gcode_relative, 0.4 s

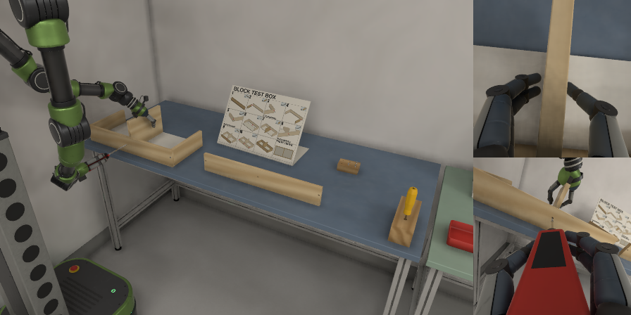R 354 29 52, 100 -1 -3, 1 -87 50, 35, tips 0 -27 145, 12 25 146, -12 25 146. L 681 26 93, 50 3 -87, 1 -100 -3, 34, tips 0 26 146, 12 -25 146, -12 -25 146. Base. Camera -593 -1236 905, 74 44 -50, 50 -86 -1

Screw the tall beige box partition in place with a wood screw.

T1 G91 G1 X-0.3 Y0.0 Z0.2 A0.0 B0.0 C0.0 S19.9
T1 M100 (index) 0.0 1.0 1.0
T1 M100 (middle) 0.0 -0.5 -1.3
T2 G91 G1 X-0.1 Y-0.4 Z-2.4 A0.0 B0.0 C0.0 S34.0
